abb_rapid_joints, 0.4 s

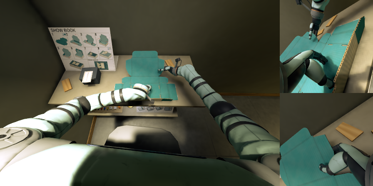R joints 43 27 -32 60 94 -47 71, 613 -89 62, 2 96 -29, 80 -19 -57, 22, tips 14 26 103, 18 61 105, 3 60 104. L joints 41 22 -62 102 36 -87 83, 424 -12 14, 1 -1 -100, -94 34 -1, 60, tips 12 -1 104, 17 -74 105, 3 -74 105. Torso joints 274. Base. Head 6 56. Camera 107 6 603, 47 5 -88, 10 -100 -1
T_ROB_R: MoveAbsJ [43.1,26.8,-31.9,60.4,93.5,-46.5,71.1], vmax, fine, tool0;
T_ROB_R: g_MoveTo 22.0;
T_ROB_R: Set_thumb [13.6,25.9,102.9];
T_ROB_R: Set_index [17.6,61.0,104.7];
T_ROB_R: Set_middle [3.4,60.0,104.5];
T_ROB_L: MoveAbsJ [40.6,22.0,-61.9,101.7,35.9,-87.5,82.6], vmax, fine, tool0;
T_ROB_L: g_MoveTo 60.2;
T_ROB_L: Set_thumb [11.7,-1.3,104.4];
T_ROB_L: Set_index [17.1,-74.1,105.3];
T_ROB_L: Set_middle [3.3,-74.0,104.6];
Set_torso [273.7];
Set_base [0.0,0.0,0.0];
Set_head [5.5,56.3];

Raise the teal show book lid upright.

T_ROB_R: MoveAbsJ [38.4,28.5,-28.9,70.0,95.1,-44.7,56.7], vmax, fine, tool0;
T_ROB_R: g_MoveTo 17.1;
T_ROB_R: Set_thumb [13.5,28.9,102.1];
T_ROB_R: Set_index [17.6,55.6,103.7];
T_ROB_R: Set_middle [3.5,58.8,103.8];
T_ROB_L: MoveAbsJ [40.4,21.7,-62.6,100.2,35.3,-86.2,82.2], vmax, fine, tool0;
T_ROB_L: g_MoveTo 45.6;
T_ROB_L: Set_thumb [12.6,-6.8,105.1];
T_ROB_L: Set_index [18.0,-72.0,105.5];
T_ROB_L: Set_middle [3.5,-73.4,104.9];
Set_base [0.0,0.1,0.0];
